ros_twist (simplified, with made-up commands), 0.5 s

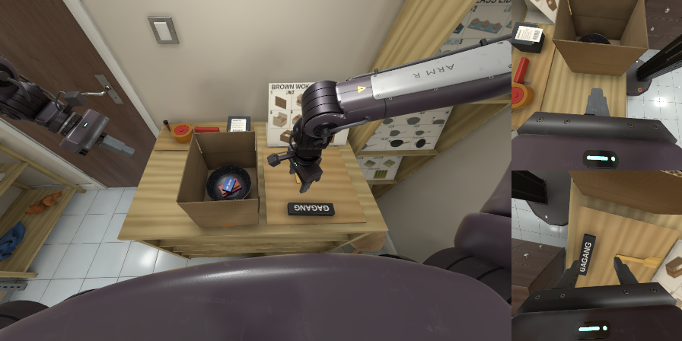R 390 -170 1018, 2 -6 -100, 97 23 1, 64. L 487 331 1105, -4 -57 -82, -100 7 0, 0. Base. Head -6 56. Camera 127 -6 1490, 55 -6 -83, -10 -99 0

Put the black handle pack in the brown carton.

right_twist: {linear: {x: -0.059, y: -0.147, z: -0.163}, angular: {x: 0.11, y: 0.02, z: -0.51}}
right_gripper: {position: 0.064}
left_twist: {linear: {x: -0.001, y: -0.001, z: 0.001}, angular: {x: 0.00, y: 0.00, z: 0.00}}
left_gripper: {position: 0.000}
cmd_vel: {linear: {x: 0.000, y: 0.000}, angular: {z: 0.000}}
head: {pan: 0.00, tilt: 0.00}
